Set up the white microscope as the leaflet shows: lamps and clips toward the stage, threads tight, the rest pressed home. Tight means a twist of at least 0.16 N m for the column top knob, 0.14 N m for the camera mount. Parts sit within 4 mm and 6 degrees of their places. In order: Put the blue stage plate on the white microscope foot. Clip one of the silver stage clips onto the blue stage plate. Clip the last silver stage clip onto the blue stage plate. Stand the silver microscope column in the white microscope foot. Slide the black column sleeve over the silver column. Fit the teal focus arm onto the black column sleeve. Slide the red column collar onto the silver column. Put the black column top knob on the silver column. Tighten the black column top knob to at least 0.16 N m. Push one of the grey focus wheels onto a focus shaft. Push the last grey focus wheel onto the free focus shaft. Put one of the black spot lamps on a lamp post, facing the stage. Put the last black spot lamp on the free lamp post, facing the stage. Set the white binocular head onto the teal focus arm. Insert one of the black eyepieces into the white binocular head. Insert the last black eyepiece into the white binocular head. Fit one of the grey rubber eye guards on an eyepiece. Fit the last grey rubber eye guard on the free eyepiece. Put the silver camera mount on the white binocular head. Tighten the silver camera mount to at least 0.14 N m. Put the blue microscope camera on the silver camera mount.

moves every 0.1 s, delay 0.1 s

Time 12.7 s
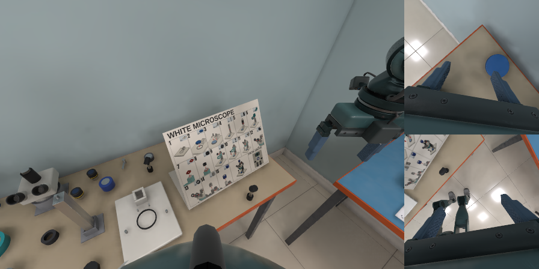C541 R576572314500600500600500497110e627539265 L304640307462591520547500588081e365545252

L527495521500524499500
L518503517500518499500
L507510512500510500500
L502509507500504500500
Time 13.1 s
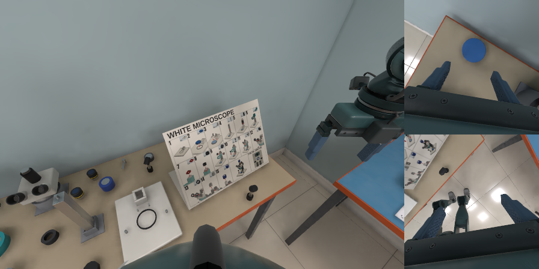C541 R576572314500600500600500497110e627539265 L314640315470591530571500570081e364544249

hold
hold
L500499499500500500500
B500500501
